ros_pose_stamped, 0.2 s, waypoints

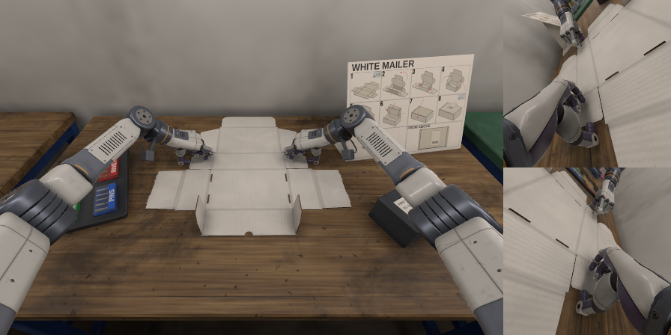R 707 -156 1, 17 12 -98, 17 98 15, 27, tips 15 17 107, 16 74 108, 6 44 74, -10 41 66, -21 39 60. L 704 174 1, 17 -12 -98, -19 97 -15, 27, tips 15 -17 107, 17 -74 107, 6 -43 74, -10 -40 66, -21 -39 60. Base. Head 0 45. Camera 128 0 546, 71 0 -70, 0 -100 0
right_pose: {position: {x: 0.7072, y: -0.1555, z: 0.0010}, orientation: {x: 0.089, y: 0.991, z: 0.066, w: 0.080}}
right_gripper: {position: 0.0272}
right_thumb: {thumb_x: 0.0154, thumb_y: 0.0166, thumb_z: 0.1071}
right_index: {index_x: 0.0164, index_y: 0.0741, index_z: 0.1076}
right_middle: {middle_x: 0.0059, middle_y: 0.0436, middle_z: 0.0742}
right_ring: {ring_x: -0.0099, ring_y: 0.0407, ring_z: 0.0661}
right_little: {little_x: -0.0215, little_y: 0.0394, little_z: 0.0600}
left_pose: {position: {x: 0.7040, y: 0.1744, z: 0.0007}, orientation: {x: -0.100, y: 0.990, z: -0.067, w: 0.078}}
left_gripper: {position: 0.0270}
left_thumb: {thumb_x: 0.0154, thumb_y: -0.0169, thumb_z: 0.1069}
left_index: {index_x: 0.0165, index_y: -0.0744, index_z: 0.1074}
left_middle: {middle_x: 0.0061, middle_y: -0.0434, middle_z: 0.0744}
left_ring: {ring_x: -0.0098, ring_y: -0.0403, ring_z: 0.0662}
left_little: {little_x: -0.0214, little_y: -0.0388, little_z: 0.0599}
base: {forward: 0.0000, left: 0.0000, turn_left: 0.000}
head: {pan: 0.000, tilt: 0.785}

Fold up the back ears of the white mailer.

right_pose: {position: {x: 0.7071, y: -0.1464, z: 0.0010}, orientation: {x: 0.088, y: 0.991, z: 0.071, w: 0.078}}
right_gripper: {position: 0.0130}
right_thumb: {thumb_x: 0.0166, thumb_y: 0.0201, thumb_z: 0.1060}
right_index: {index_x: 0.0160, index_y: 0.0745, index_z: 0.1076}
right_middle: {middle_x: 0.0058, middle_y: 0.0437, middle_z: 0.0742}
right_ring: {ring_x: -0.0100, ring_y: 0.0407, ring_z: 0.0655}
right_little: {little_x: -0.0213, little_y: 0.0394, little_z: 0.0601}
left_pose: {position: {x: 0.7050, y: 0.1652, z: 0.0007}, orientation: {x: -0.098, y: 0.990, z: -0.071, w: 0.076}}
left_gripper: {position: 0.0246}
left_thumb: {thumb_x: 0.0166, thumb_y: -0.0189, thumb_z: 0.1066}
left_index: {index_x: 0.0164, index_y: -0.0749, index_z: 0.1078}
left_middle: {middle_x: 0.0062, middle_y: -0.0435, middle_z: 0.0747}
left_ring: {ring_x: -0.0099, ring_y: -0.0403, ring_z: 0.0657}
left_little: {little_x: -0.0211, little_y: -0.0388, little_z: 0.0599}
